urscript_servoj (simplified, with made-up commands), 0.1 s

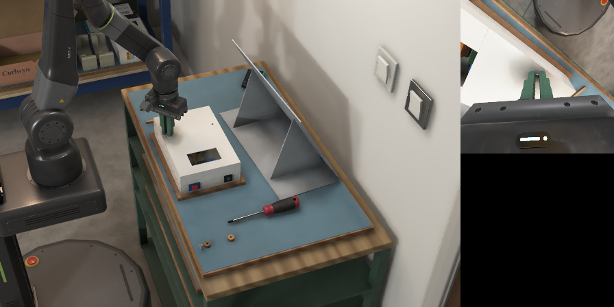R joints -8 23 116 0 41 145, 384 -18 110, -1 0 -100, -68 74 1, 7. Torso joints 423. Base. Camera 19 -1503 1370, 26 70 -66, 94 -34 1
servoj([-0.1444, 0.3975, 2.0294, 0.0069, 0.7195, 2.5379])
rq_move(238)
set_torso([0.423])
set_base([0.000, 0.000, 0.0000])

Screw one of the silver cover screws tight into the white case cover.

servoj([-0.1432, 0.3959, 2.0302, 0.0030, 0.7198, 2.9018])
rq_move(212)
set_base([0.000, 0.000, 0.0002])
